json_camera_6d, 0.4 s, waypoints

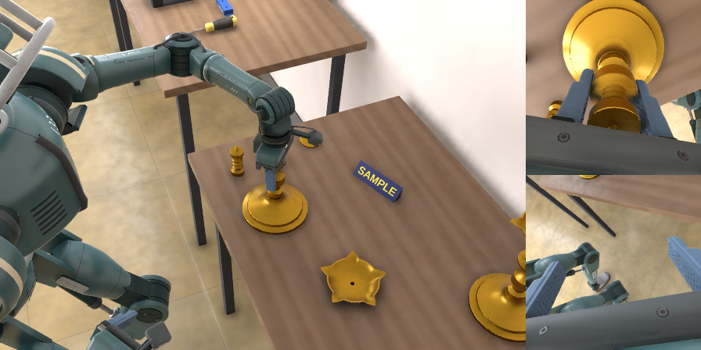R -146 242 812, 26 -4 97, 82 53 -20, 110. L 27 7 1268, 1 69 72, -36 68 -64, 42. Base. Camera 1032, 0 -69 -73
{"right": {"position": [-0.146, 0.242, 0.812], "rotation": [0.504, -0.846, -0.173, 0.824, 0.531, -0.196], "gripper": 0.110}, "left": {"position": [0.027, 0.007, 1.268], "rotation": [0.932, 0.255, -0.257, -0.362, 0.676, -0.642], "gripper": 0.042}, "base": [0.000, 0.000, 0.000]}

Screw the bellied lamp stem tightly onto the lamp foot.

{"right": {"position": [-0.146, 0.242, 0.811], "rotation": [0.504, -0.846, -0.173, 0.824, 0.531, -0.196], "gripper": 0.110}, "left": {"position": [0.028, 0.006, 1.269], "rotation": [0.246, 0.711, -0.659, -0.969, 0.179, -0.168], "gripper": 0.032}, "base": [0.000, 0.000, 0.000]}
